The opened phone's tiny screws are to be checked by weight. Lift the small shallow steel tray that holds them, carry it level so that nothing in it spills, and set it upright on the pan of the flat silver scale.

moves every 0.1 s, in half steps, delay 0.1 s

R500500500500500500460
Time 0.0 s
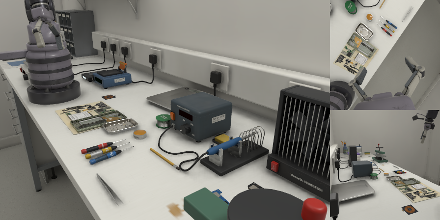C522 R425529436521595477491478403092

R503504501502502499460
R505512502505504497460
R510522506511510494460
R514534508513518491460
R516542509518524488460
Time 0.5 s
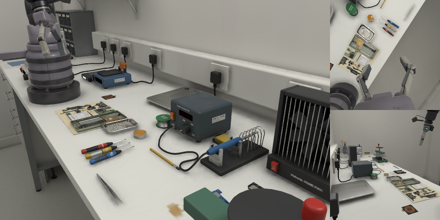C522 R427532437523595481485484402069

R517544511519528485460
R518542508519530485461
R518542508517530486500
R518544508517530486500
R519546510518532488500
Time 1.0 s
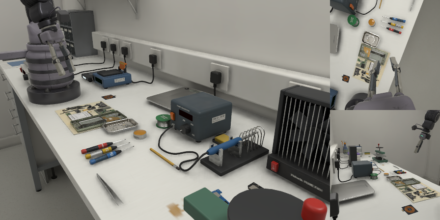C522 R431544439531595490460503409023

R520546507517534489500
R520546507515534490500
R520550507513534491500
R520552507514536492500
R522554506513536495500
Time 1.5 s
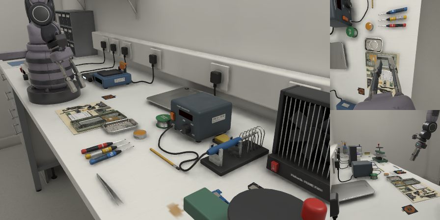C522 R437556442537593492436520426016

R523554505510536497500
R523556504508536498500
R522558502506532499500
R523560501505524502500
R524560498504514503500
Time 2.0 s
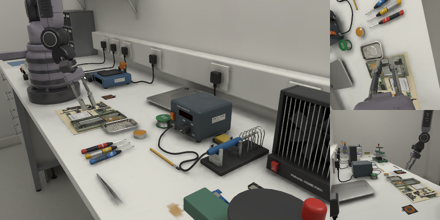C522 R442571443536593489417526451016

R519548497
R512532498
R506518499
hold
hold
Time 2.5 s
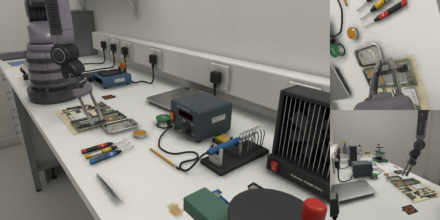C522 R446581442535593489415526454016

hold
R500500500501500502500
R502500499
R511498494
R522500490
R528514489
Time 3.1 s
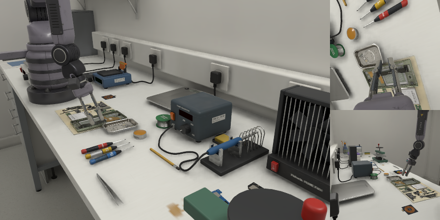C522 R447581442534593489415526454016

R527526492
R519526494
R511520496
hold
hold
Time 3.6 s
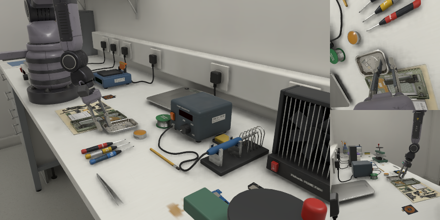C522 R453585440534593489415526454016

hold
R500502500
hold
R502502499
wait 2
R502502499499500498484
hold
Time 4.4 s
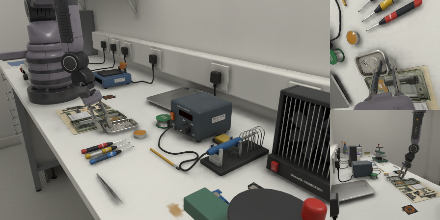C522 R453586440534594489415525454016

hold
R500502500
hold
hold
hold
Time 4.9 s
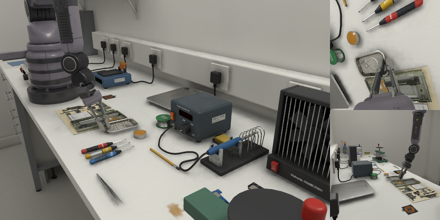C522 R453586440535593489415526454004

hold
R497500499503500496500
R497500499507500487500
R499500498511500478500
R499500498514500472500
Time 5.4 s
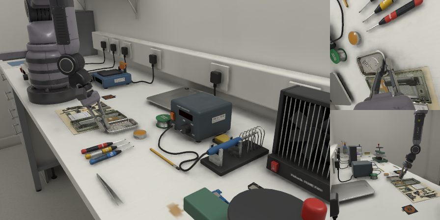C522 R453586440540591492417533456003

R496498497516500471500
R496494497516500471500
R497490499514500476500
R500484500509500484500
R500480500504500491500
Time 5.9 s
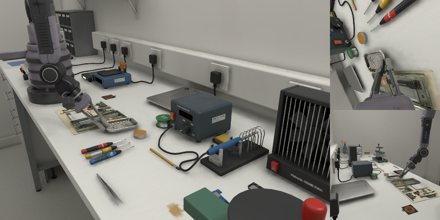C522 R452585439560580503427556461002

R500480500
R500486500
R500494500
hold
hold
R505494504
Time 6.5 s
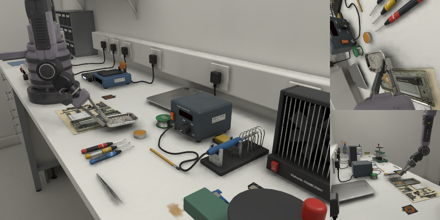C522 R452581439563578504429559462002

R513490511500498500500
R529486523
R542484536500496500500
R558484553500492500500
R569486565500490500500
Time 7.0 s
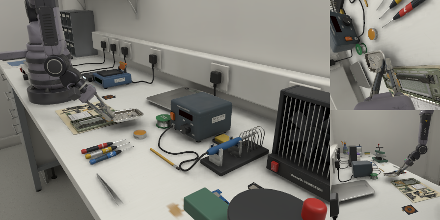C522 R457579444563578505429559461002

R575490571500490500500
R573494576502488499500
R574496578501488497500
R574498581499488498500
R572500582500488500500
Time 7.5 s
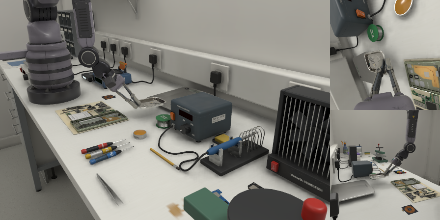C522 R476576462562578511434560454002

R570502583500490500500
R565504581500492500500
R557506576502492499500
R545510562
R535512547
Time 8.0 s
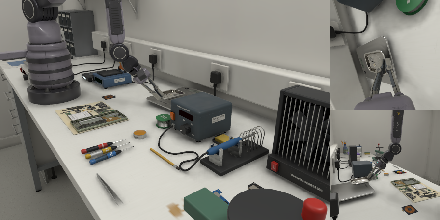C522 R494577483561578517438559449002

R523516533
R513516520498500501500
R507514510490500510500
R504508503482500521500
R503504501478500526500
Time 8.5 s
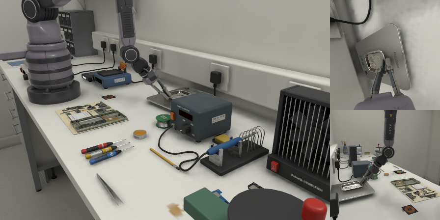C522 R499581491559580515437556447002

R501504502479500528500
R501504502479500528500
R501502502479500525500
R501502502486500517500
hold
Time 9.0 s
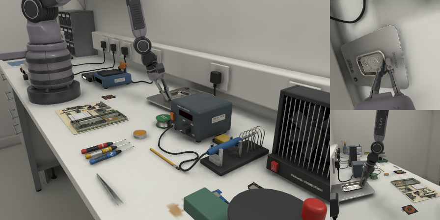C522 R500582492539592499427530439004

R500502500
hold
R500502500498498501512
hold
hold
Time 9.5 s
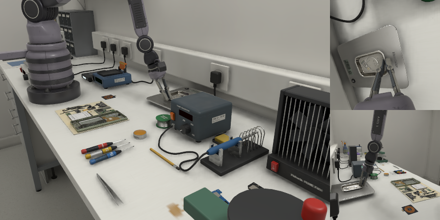C522 R500582492536593497426526438005

hold
R499500498
R496490500
R491476500
R487450500
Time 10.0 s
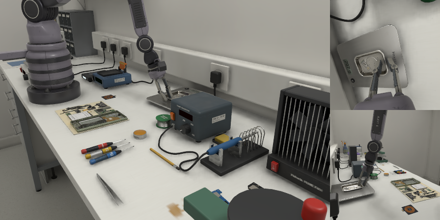C522 R499581492536593496426526437017

R482428501
R480412502
R483410502
R489430501
R496456500
